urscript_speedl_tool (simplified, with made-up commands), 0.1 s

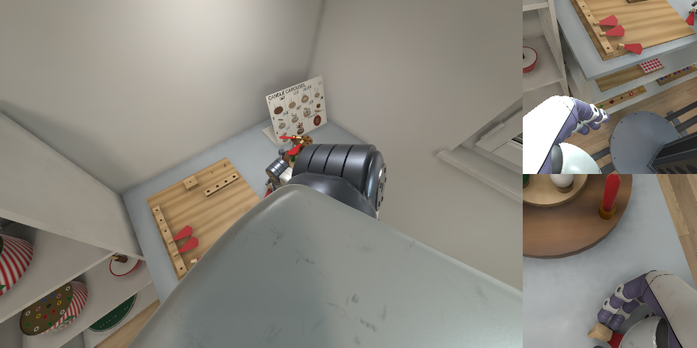R 48 750 459, -53 80 28, 82 57 -8, 24, tips 15 27 125, 24 67 126, 6 67 125, -10 40 66, -21 39 60. L -262 514 -301, 68 74 1, 41 -37 -83, 96, tips 15 12 123, 21 -106 124, 4 -106 125, -13 -107 122, -28 -104 102. Base. Head -58 55. Camera 1550, 0 82 58, 100 0 0

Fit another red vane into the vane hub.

right: speedl(in_tool([-0.007, 0.026, 0.035, 0.00, 0.00, 0.00]), a=5)
right: rq_move(190)
right: set_thumb([0.000, 0.000, 0.000])
right: set_index([0.000, 0.000, 0.000])
right: set_middle([0.000, 0.000, 0.000])
right: set_ring([0.000, 0.000, 0.000])
right: set_little([0.000, 0.000, 0.000])
left: speedl(in_tool([0.000, 0.000, 0.000, 0.00, 0.00, 0.00]), a=5)
left: rq_move(0)
left: set_thumb([0.000, 0.000, 0.000])
left: set_index([0.000, 0.000, 0.000])
left: set_middle([0.000, 0.000, 0.000])
left: set_ring([0.000, 0.000, 0.000])
left: set_little([0.000, 0.000, 0.000])
set_base([0.000, 0.000, 0.00])
set_head([0.00, 0.00])
